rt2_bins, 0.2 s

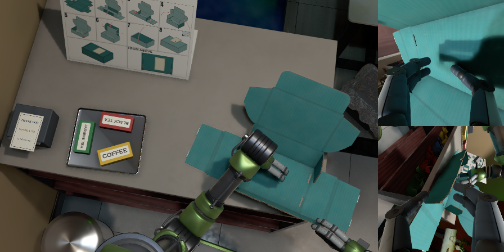R 346 -200 54, 35 84 -41, 16 38 91, 48, tips 0 -33 146, 12 32 147, -12 32 146. L 472 -29 34, -5 -61 -79, 25 76 -60, 39, tips 0 28 145, 12 -28 146, -12 -28 146. Base. Camera 134 137 1365, 28 9 -96, 33 -94 0

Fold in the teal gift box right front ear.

0 134 132 130 132 130 123 159 128 128 128 128 128 128 128 128 128 128 128 128 128 128 128 117 128 128 128 128 128 128 128 128 128 128 128 128
